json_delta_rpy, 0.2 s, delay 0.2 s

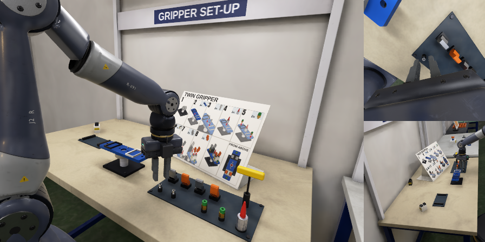R 386 -90 57, 0 1 -100, 87 -50 -1, 24. Base. Camera -42 -423 373, 82 51 -26, 54 -84 5

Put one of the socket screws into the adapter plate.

{"arm": {"position": {"x": -0.8, "y": -1.1, "z": -9.7}, "rotation": {"roll": 0.0, "pitch": 0.1, "yaw": -0.4}}}
